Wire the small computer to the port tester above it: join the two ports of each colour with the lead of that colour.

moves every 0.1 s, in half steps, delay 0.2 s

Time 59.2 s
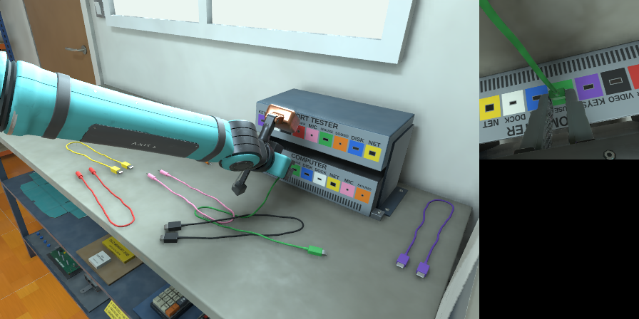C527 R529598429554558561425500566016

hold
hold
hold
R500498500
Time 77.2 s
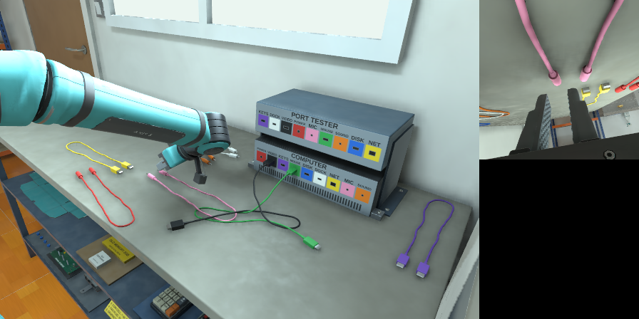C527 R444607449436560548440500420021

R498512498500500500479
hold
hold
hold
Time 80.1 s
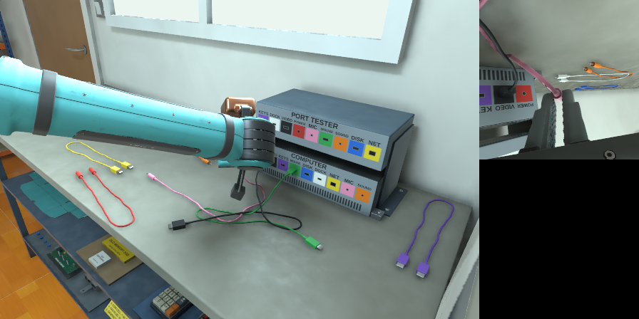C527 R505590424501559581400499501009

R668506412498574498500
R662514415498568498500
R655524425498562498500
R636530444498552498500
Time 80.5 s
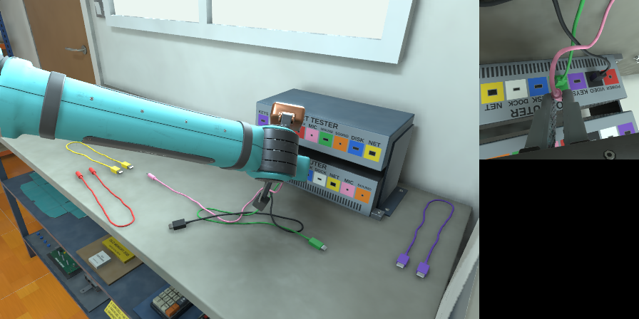C527 R533591410533559574409499541009

R615536466498540498500
R584534488498526498500
R558532505498516498500
R531520510
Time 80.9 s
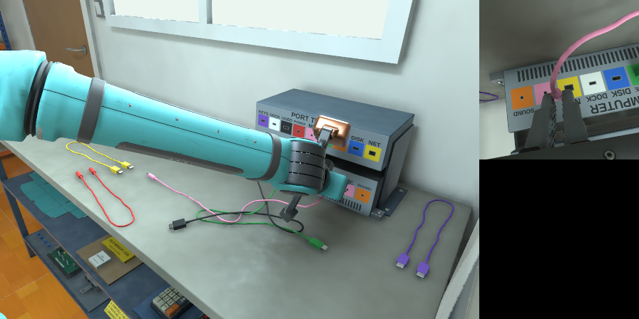C527 R553596403550559563422499562009

hold
hold
hold
R500496502
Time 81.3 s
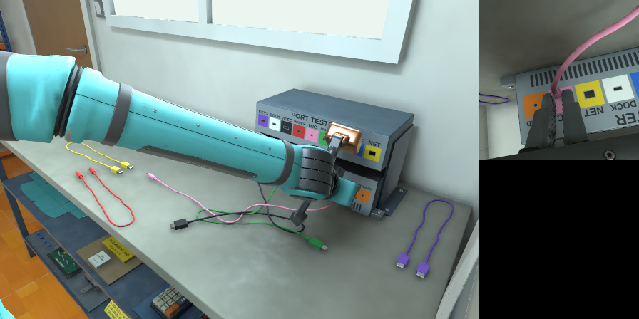C527 R558599405553559561424500565009

R501496504
R503496506
R505498509
R509498511
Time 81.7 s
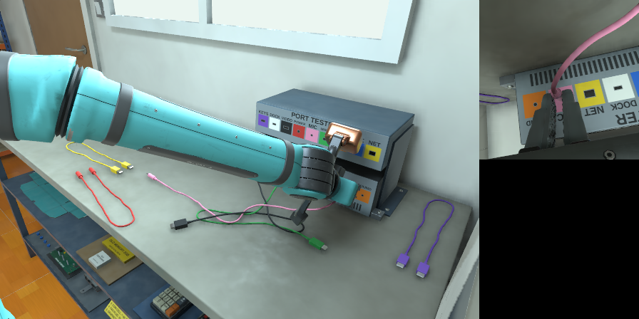C527 R558599405553559561424500565009

R510498513
R509498511
hold
hold
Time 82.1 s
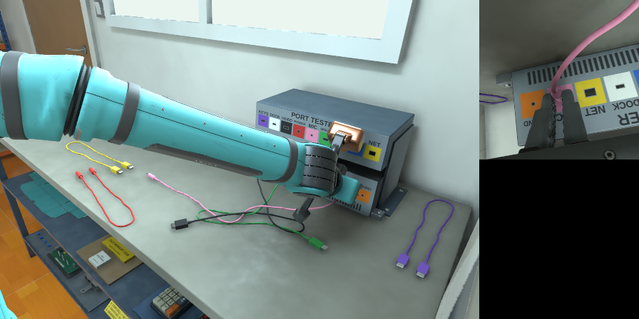C527 R560599407553559561424500565009

hold
hold
R503498506
R509498511
R514498518
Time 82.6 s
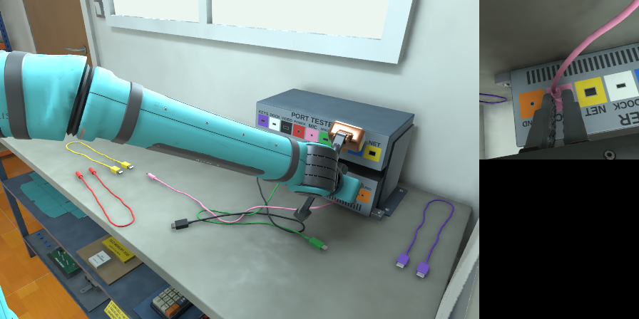C527 R560599407553559561424500565009

R516498520
hold
hold
hold
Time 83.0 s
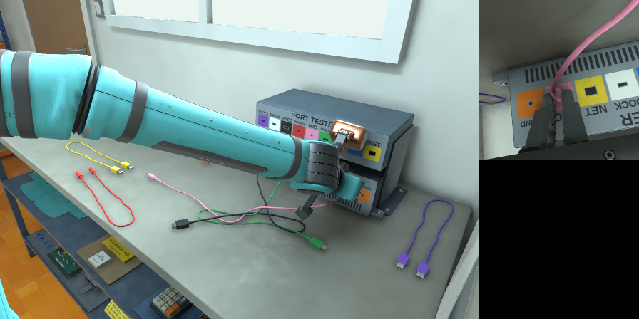C527 R561599409553559562424500565009

R501502504
R496502498
R495502495495500505500
hold
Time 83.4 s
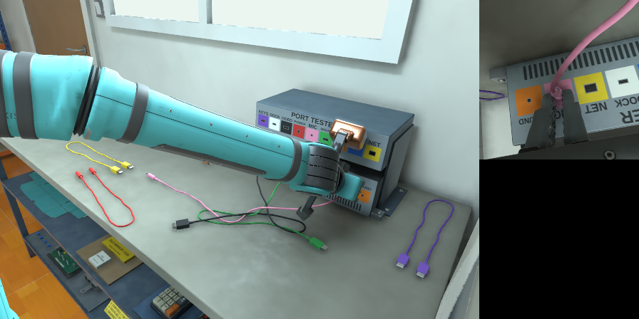C527 R562598409554557562424500565009

R495500495
hold
hold
hold
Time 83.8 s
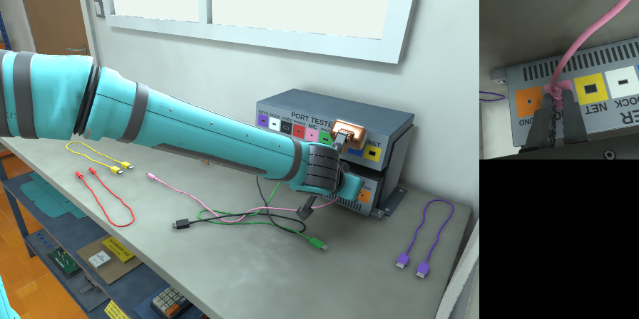C527 R561599409553558562424500565009

R496500498496500503500
R496500498496500503510
hold
hold
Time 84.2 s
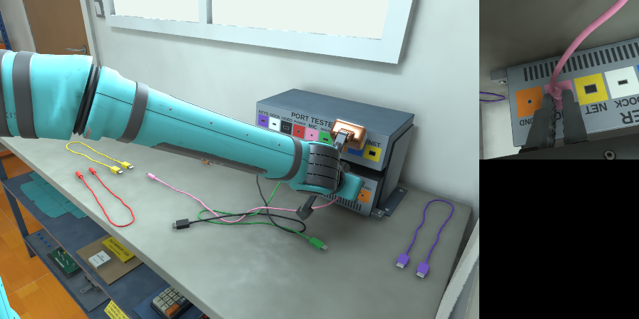C527 R561599409553559561424500565019

hold
R488488497
R471466488498498502500
R439444486496490503500
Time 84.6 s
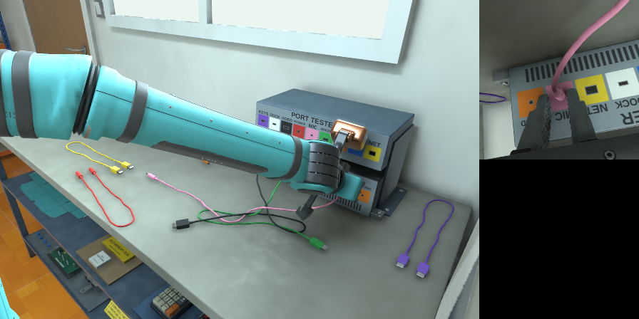C527 R561599409552560561424500565019

R396436493496482503500
R360446507493472505503
R336466524491464505500
R326482537491460505500
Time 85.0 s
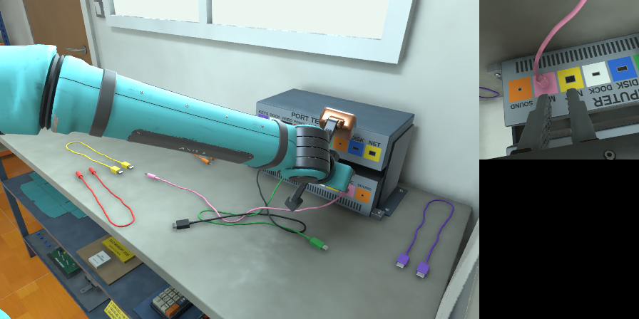C527 R547590407546562563419500559022

R321496544491458507500
R321502548491456507500
R321504548489456505500
R321506548489456505500
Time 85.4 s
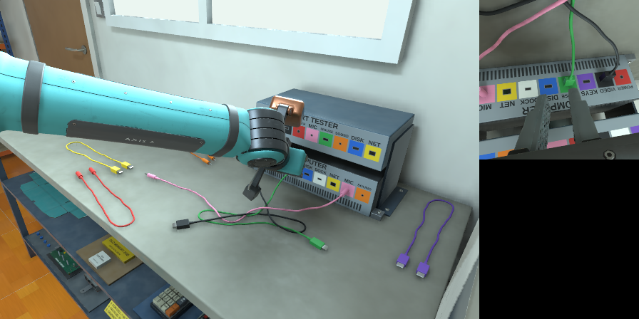C527 R519588414529567569408501539022

R321504548489456505500
R320506550489454505500
R320504550490454503500
R321506548490454503500
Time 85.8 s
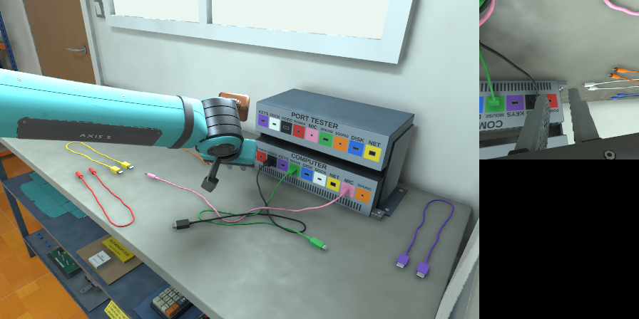C527 R490589422511572569401501515022

R323506548490456503500
R323504548490456501500
R323504548490456501500
R323504548490456499500
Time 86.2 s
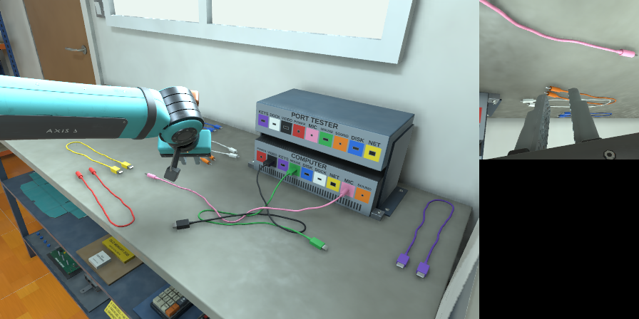C527 R461591429495576565400501491022

R323504548490456499500
R325506549490456499500
R325506549490456499500
R327508547490458499500
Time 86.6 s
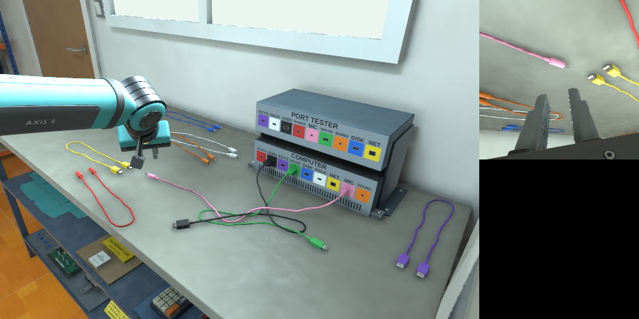C527 R432592437481580557406501467022

R329512547490458497500
R348522541492462497500
R377532533494470499500
R417534522498480500500
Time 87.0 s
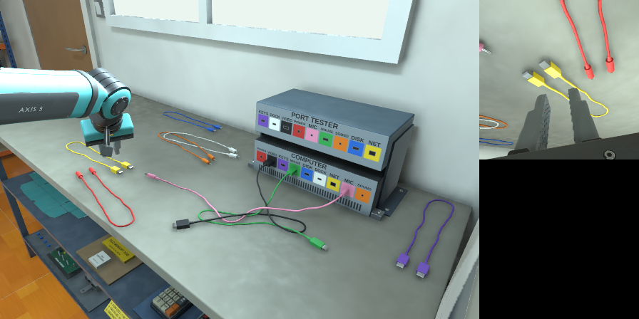C527 R405594445472584546416501446022

R452524512500488502500
hold
hold
hold
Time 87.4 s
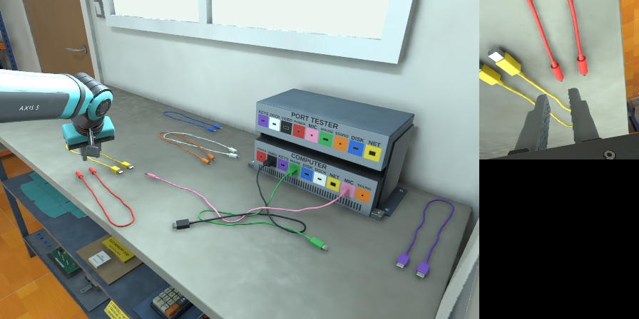C527 R394599447468585542421500439022

R500498498500500500500
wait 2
R496504501509498507500
R495510505520496517500
R493516507529494524500
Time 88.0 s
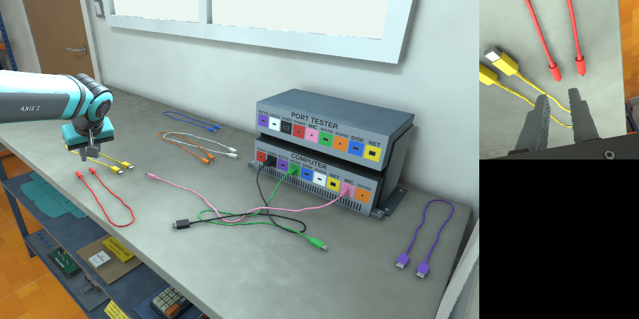C527 R394599448466583544421500438022

R493518509535496527500
R495520509535496527500
R495522509531496524500
R497530506524498519500
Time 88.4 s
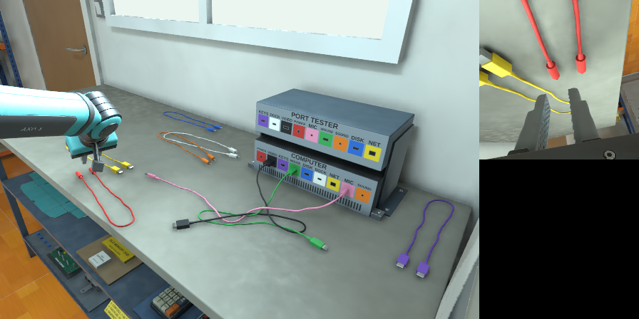C527 R393602449454570555423500436022

R500538504515498512500
R498540500
R498534500504500502500
R498522498
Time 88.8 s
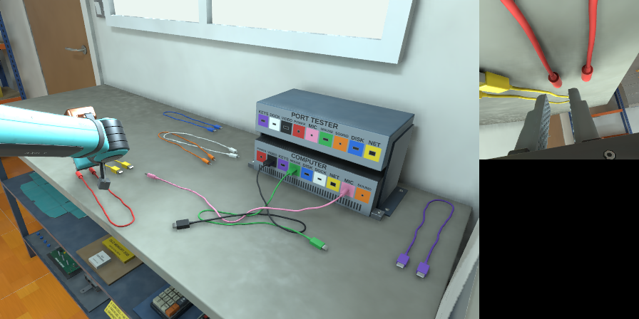C527 R393608450448559561424500435022

hold
R500502498
hold
R500498500500500500478
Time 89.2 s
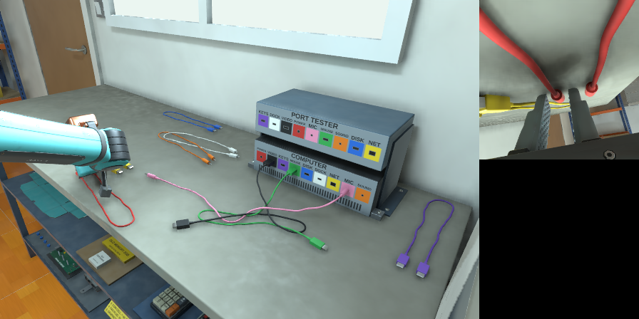C527 R393611450447558562424500435022

hold
hold
hold
R498496498
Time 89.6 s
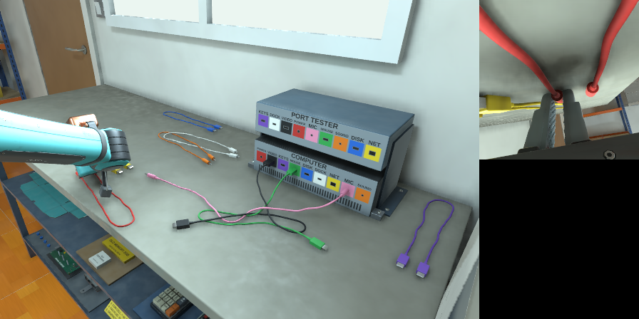C527 R393611450447559562424500435010

R498488498
R500476498
R500462498
R500450498
R498444498
R498448498
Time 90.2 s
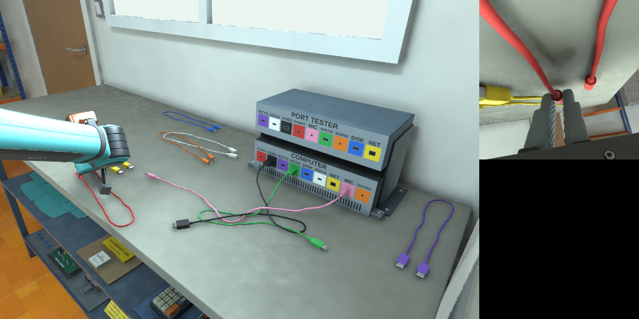C527 R393607450447559562424500435010

R498464498
hold
hold
R500496498
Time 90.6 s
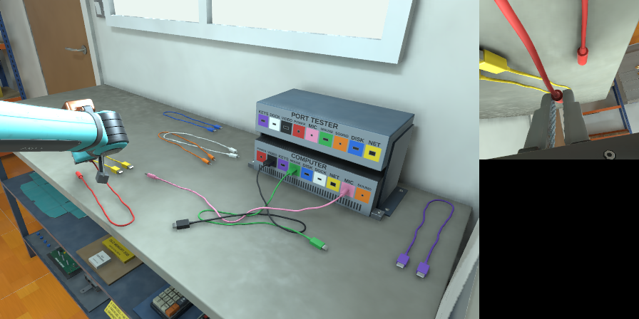C527 R393600450448559562424500435010

hold
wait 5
R523480495500506500500
R550460490502516500500
R595452486504530502500
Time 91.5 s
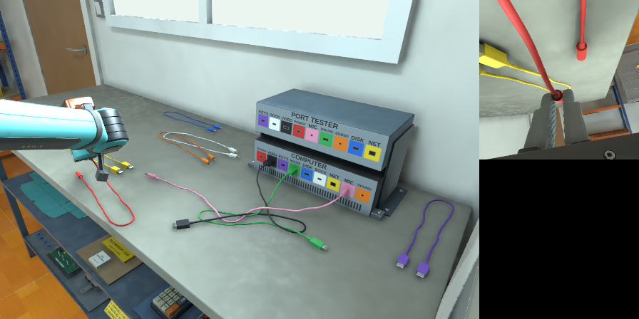C527 R393599450447559562424500435010

R629458480506542503500
R658468479506552503500
R672474477506560501500
R678478478502566498500
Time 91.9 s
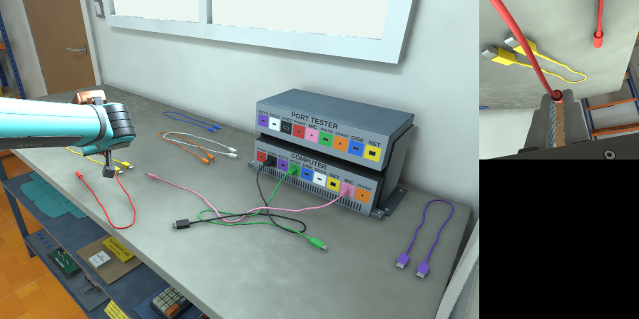C527 R409593448457556571414499449010

R680478478500572498500
R682478478498574498500
R684478481496578498500
R686482483496578498500
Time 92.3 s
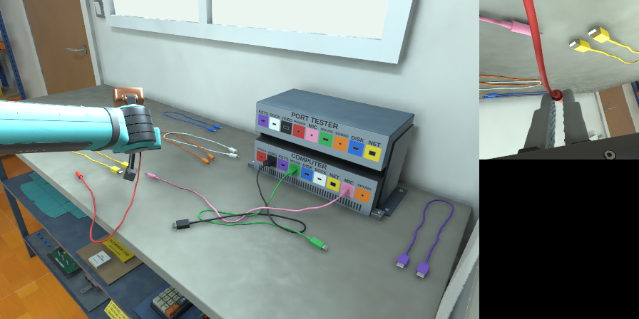C527 R438589445485555582401499483010

R686488483496578498500
R683498487496574498500
R681510488496570498500
R670524497498562498500
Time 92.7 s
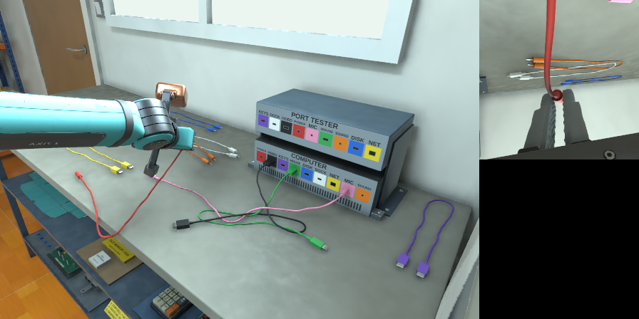C527 R468587443520558579403499526010

R657538503500554498500
R631546512500542498500
R606548521500530498500
R576542524
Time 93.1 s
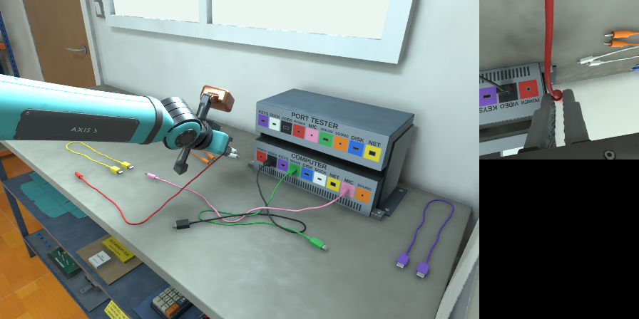C527 R495592443545559567417500556010

R549534524500510498500
R526520515
R511508509500502500500
hold
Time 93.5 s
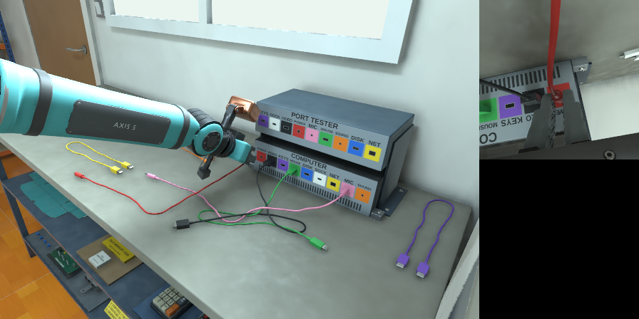C527 R508599447553559562424500565010

hold
hold
hold
R498498498
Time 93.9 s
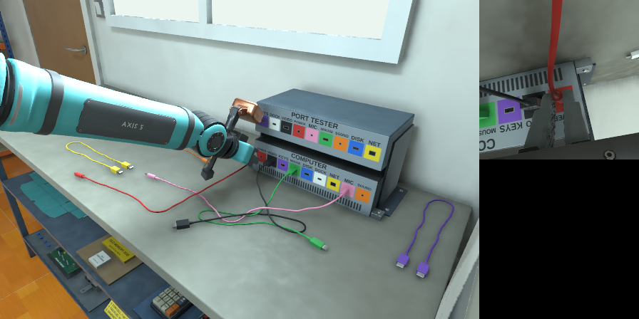C527 R509599447553559561424500565010

hold
hold
R502498502
R503498504
R505498507
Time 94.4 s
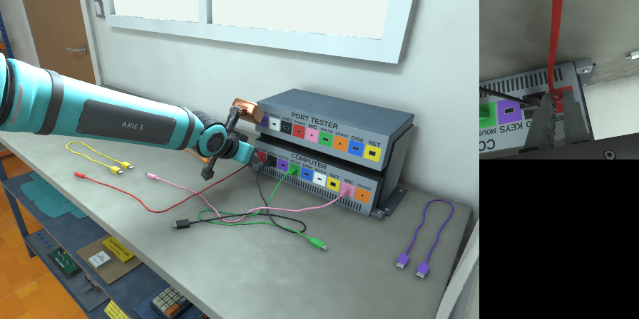C527 R509599447553559561424500565010

R507498507
R511498511
R511498511
R507498509
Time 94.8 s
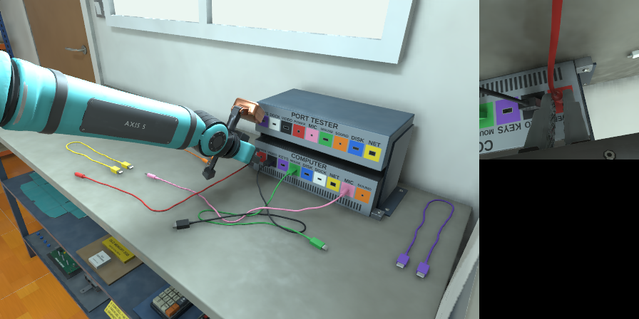C527 R510600449553559561424500565010

hold
hold
R507498507
R511498511
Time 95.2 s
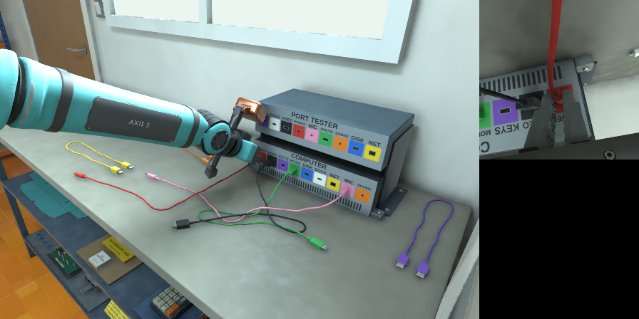C527 R511600450553559561424500565010

R514498516
R514498516
R512498514
hold
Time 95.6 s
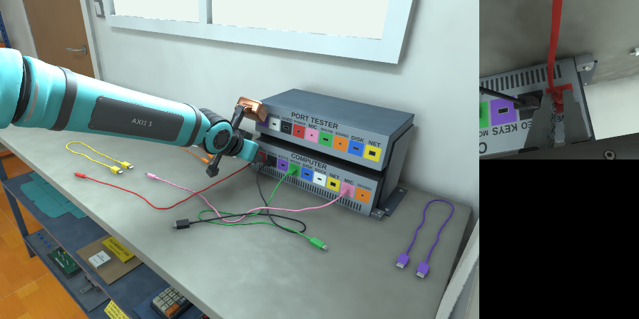C527 R512599451552560561424500565010

hold
R503500504
R498500498
R497500496
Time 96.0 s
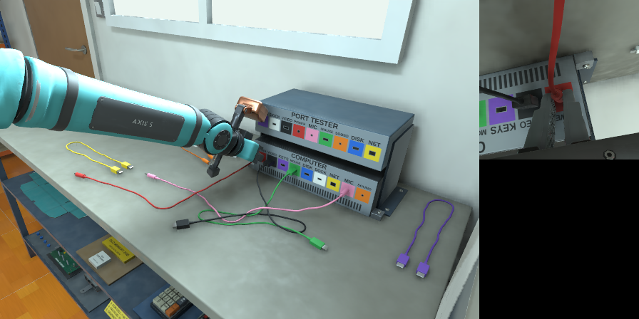C527 R512599451553559562424500565010

R497500494
hold
hold
hold
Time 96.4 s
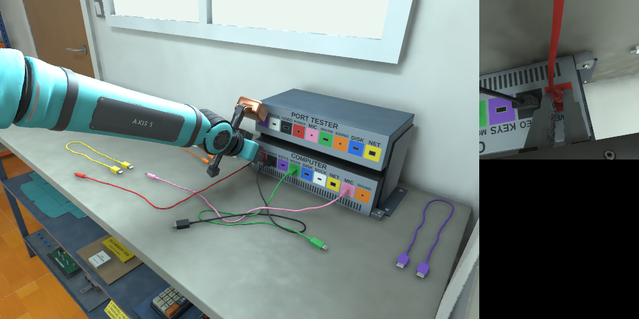C527 R512599451553558562424500565010

R497500496500500500510
hold
R497498496
hold
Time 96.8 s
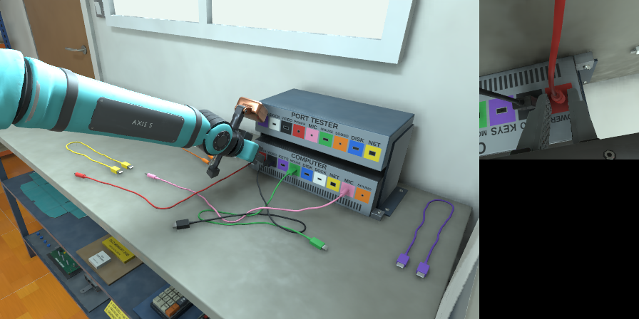C527 R512600451553558562424500565020

R493484493498502502500
R484460482
R471438472495508505500
R462426467491516509500
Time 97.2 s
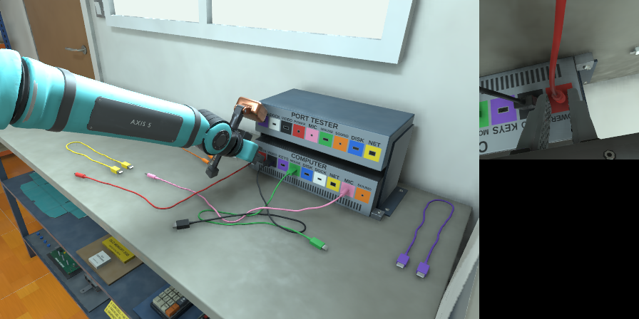C527 R511598450553559561424500565020

R459432473484530518503
R460442481479544526500
R463456503476558529500
R466470530480570528500
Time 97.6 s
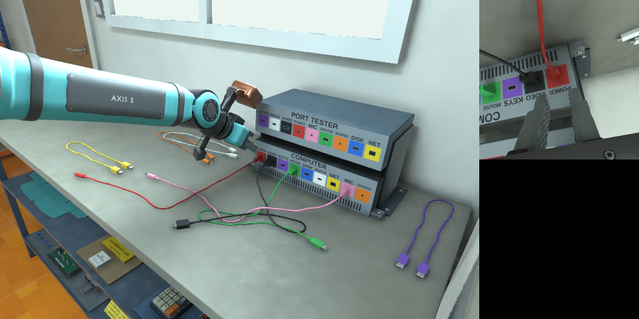C527 R504587445555568549434499575023

R469486567485576524500
R471500601492582517500
R471512621497584510500
R468524627499584508500
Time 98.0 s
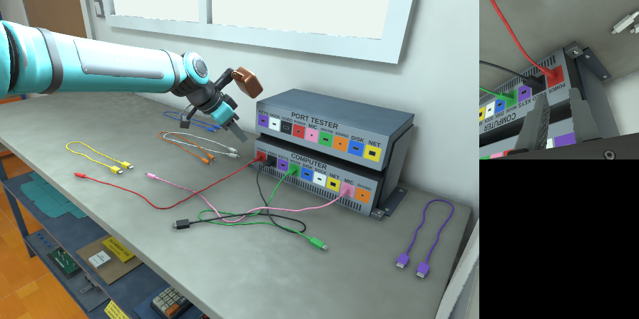C527 R499584454557580519469500595023

R464534614499582508500
R462546596501580510500
R465556572501568510500
R472564549501552508500
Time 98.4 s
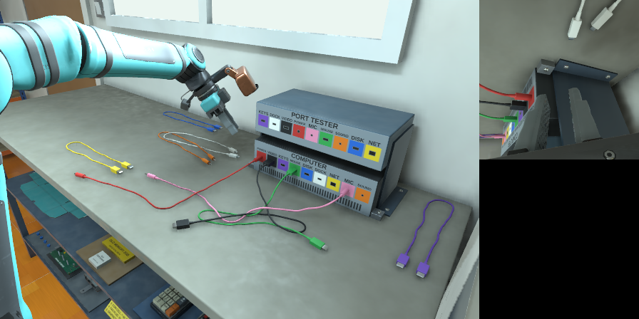C527 R494589473556583491516500599023

R483554526501532506500
R491534511
hold
R498502500500502500500
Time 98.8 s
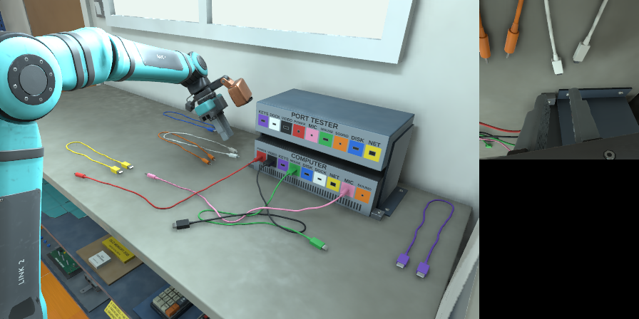C527 R490598480549585479539500592023

R500500498
hold
R502498496500500498500
R504504497494502485500
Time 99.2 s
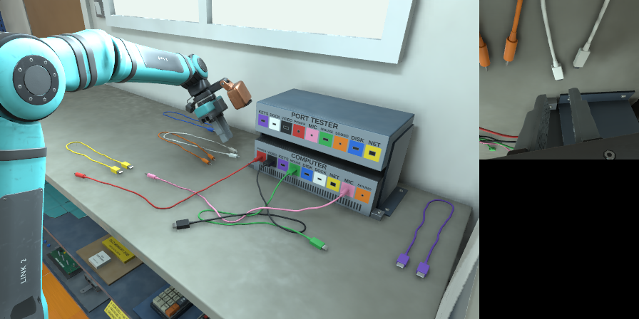C527 R490599480549585479540500592023

R509512495487502472500
R513520494481504459500
R515526494478504453500
R513534494481504457500
